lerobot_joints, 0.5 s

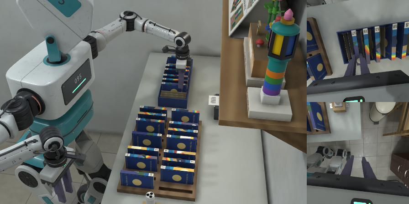R joints 92 93 -78 139 100 -99 47, 270 -350 181, 0 0 -100, 0 -100 0, 32. L joints 91 82 -96 94 89 -85 -155, 408 504 97, 0 1 -100, -21 98 1, 14. Torso joints 320. Base. Camera 841 -971 1191, -29 73 -62, 93 36 -1
{"right_j1.pos": 91.8, "right_j2.pos": 93.1, "right_j3.pos": -77.9, "right_j4.pos": 139.1, "right_j5.pos": 100.5, "right_j6.pos": -99.1, "right_j7.pos": 46.9, "right_grip.pos": 25, "left_j1.pos": 90.7, "left_j2.pos": 82.1, "left_j3.pos": -95.9, "left_j4.pos": 94.3, "left_j5.pos": 89.3, "left_j6.pos": -84.9, "left_j7.pos": -155.4, "left_grip.pos": 11, "t1.pos": 320.0, "forward.pos": 0.0, "left.pos": 0.0, "turn_left.pos": 0.0}

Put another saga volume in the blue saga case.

{"right_j1.pos": 91.8, "right_j2.pos": 93.1, "right_j3.pos": -77.9, "right_j4.pos": 139.1, "right_j5.pos": 100.4, "right_j6.pos": -99.1, "right_j7.pos": 46.9, "right_grip.pos": 25, "left_j1.pos": 91.1, "left_j2.pos": 82.0, "left_j3.pos": -95.4, "left_j4.pos": 94.4, "left_j5.pos": 89.5, "left_j6.pos": -85.9, "left_j7.pos": -155.4, "left_grip.pos": 23, "t1.pos": 320.0, "forward.pos": 0.0, "left.pos": -0.1, "turn_left.pos": 0.0}
